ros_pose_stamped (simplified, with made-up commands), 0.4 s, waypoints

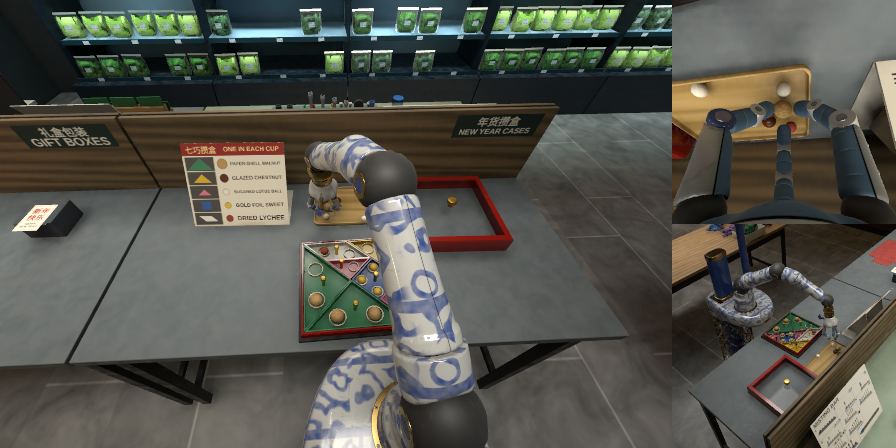R 680 150 82, 26 -4 -97, 60 79 13, 27, tips 0 -21 146, 19 11 147, -18 11 146. Base. Camera 18 147 750, 65 -3 -76, -5 -100 0
pose: {position: {x: 0.6802, y: 0.1497, z: 0.0821}, orientation: {x: 0.323, y: 0.937, z: 0.023, w: 0.129}}
gripper: {position: 0.0266}
thumb: {thumb_x: 0.0000, thumb_y: -0.0212, thumb_z: 0.1461}
index: {index_x: 0.0187, index_y: 0.0106, index_z: 0.1468}
middle: {middle_x: -0.0184, middle_y: 0.0106, middle_z: 0.1464}
base: {forward: 0.0000, left: 0.0000, turn_left: 0.000}

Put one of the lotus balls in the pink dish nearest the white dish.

pose: {position: {x: 0.6867, y: 0.1480, z: 0.0230}, orientation: {x: 0.380, y: 0.919, z: 0.014, w: 0.107}}
gripper: {position: 0.0277}
thumb: {thumb_x: 0.0000, thumb_y: -0.0217, thumb_z: 0.1461}
index: {index_x: 0.0186, index_y: 0.0106, index_z: 0.1469}
middle: {middle_x: -0.0194, middle_y: 0.0106, middle_z: 0.1464}
base: {forward: 0.0000, left: 0.0001, turn_left: 0.000}
